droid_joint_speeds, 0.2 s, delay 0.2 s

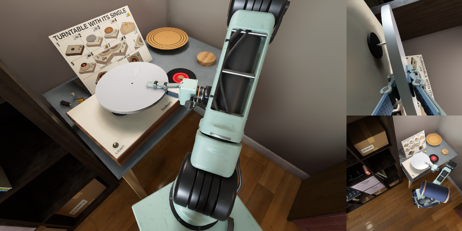R joints 48 44 -1 128 -96 -90 -82, 456 -67 975, 68 73 -2, 1 2 100, 14. Torso joints 313. Base. Head -29 53. Camera -14 99 1441, 52 -29 -80, -49 -87 0

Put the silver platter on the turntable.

[-0.06, 0.18, 0.13, 0.42, 0.35, 0.06, -0.60, 1.00, 0.000, 0.000, 0.000, 0.00, 0.00, 0.00]
